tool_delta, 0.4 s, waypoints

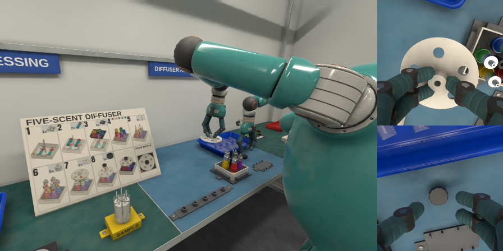R 317 375 897, 5 100 3, 86 -6 50, 36, tips 0 -27 146, 12 26 147, -12 26 147. L 123 276 808, -6 100 5, 79 7 -60, 10, tips 0 14 145, 12 -14 146, -12 -14 146. Base. Camera 436, 1 28 96, 100 -5 0

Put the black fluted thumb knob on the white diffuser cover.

R500500500500500500501t500500500i500500500m500501500 L500588495500500500490t500486494i500512495m500511496 B500500500
